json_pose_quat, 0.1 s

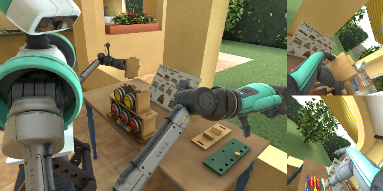R 515 -407 477, 67 -8 -74, 74 -1 67, 96, tips 15 -10 124, 24 103 125, 6 105 126, -10 41 66, -22 39 59. L 437 418 354, 27 -95 -15, -95 -29 12, 85, tips 14 2 125, 23 -98 126, 6 -97 125, -10 -43 56, -22 -42 51. Base. Camera 110 -655 712, 32 84 -44, 94 -35 2
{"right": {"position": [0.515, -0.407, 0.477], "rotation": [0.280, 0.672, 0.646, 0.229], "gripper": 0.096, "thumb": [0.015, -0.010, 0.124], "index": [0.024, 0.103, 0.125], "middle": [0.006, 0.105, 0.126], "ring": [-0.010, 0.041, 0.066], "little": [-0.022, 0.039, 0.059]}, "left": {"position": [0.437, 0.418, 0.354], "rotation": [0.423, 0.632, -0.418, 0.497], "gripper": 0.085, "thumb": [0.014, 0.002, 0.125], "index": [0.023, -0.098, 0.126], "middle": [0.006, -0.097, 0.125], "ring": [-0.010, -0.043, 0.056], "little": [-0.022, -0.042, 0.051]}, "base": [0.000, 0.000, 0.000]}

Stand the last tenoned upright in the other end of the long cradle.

{"right": {"ring": [-0.010, 0.040, 0.066], "little": [-0.021, 0.039, 0.060]}, "left": {"position": [0.394, 0.429, 0.308], "rotation": [0.394, 0.626, -0.423, 0.524], "gripper": 0.070, "thumb": [0.016, -0.029, 0.125], "index": [0.023, -0.084, 0.128], "middle": [0.006, -0.081, 0.124], "little": [-0.022, -0.041, 0.051]}}
